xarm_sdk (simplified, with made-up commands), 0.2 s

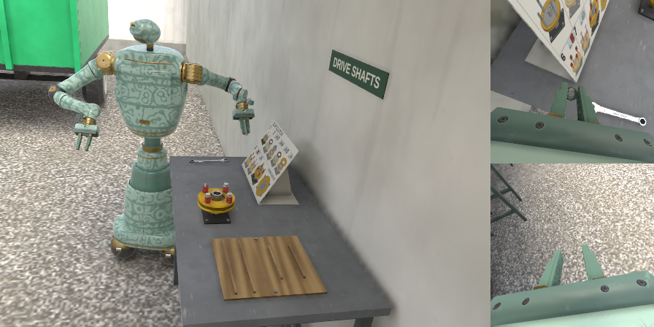R 455 -219 76, 71 4 -70, 5 -100 0, 33. L 203 570 175, 54 27 -80, 45 -89 0, 16. Base. Camera 2253 664 890, -91 -4 -40, -8 99 10
right.set_servo_cartesian([455.0, -218.9, 76.5, -179.9, -45.3, 3.0])
right.set_gripper_position(253)
left.set_servo_cartesian([203.2, 569.5, 175.3, 179.9, -37.1, 26.6])
left.set_gripper_position(127)
base.move(0.0, 0.0, 0.0)

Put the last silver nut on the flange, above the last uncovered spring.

right.set_servo_cartesian([455.6, -218.7, 76.3, -179.9, -45.2, 3.0])
left.set_servo_cartesian([203.8, 569.5, 175.2, 179.9, -37.1, 26.6])
left.set_gripper_position(104)
base.move(27.2, -23.8, 1.7)
